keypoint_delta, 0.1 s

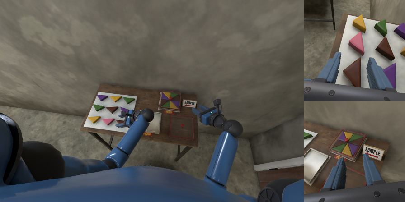R 257 661 362, -35 58 74, 91 0 42, 38. L -202 778 339, -80 59 11, 14 0 99, 56. Base. Camera 855, 0 85 53, 100 0 0

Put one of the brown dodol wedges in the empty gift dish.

R500500500 L500507504498501495501501495 B500500500
